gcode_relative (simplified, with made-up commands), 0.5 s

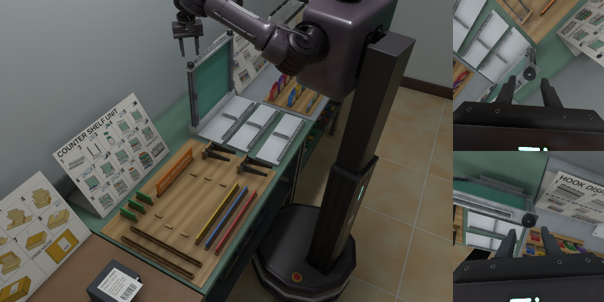R 640 -153 408, 1 0 -100, 56 -83 1, 44. L 575 166 419, -1 -3 -100, 62 78 -3, 44. Base. Camera -410 1045 1137, 49 -54 -69, -74 -67 0

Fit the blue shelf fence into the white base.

T1 G91 G1 X-64.5 Y-36.2 Z-20.3 A1.5 B-6.0 C-3.9 S84.1
T2 G91 G1 X-60.6 Y43.0 Z-37.1 A-8.9 B7.9 C20.2 S43.9
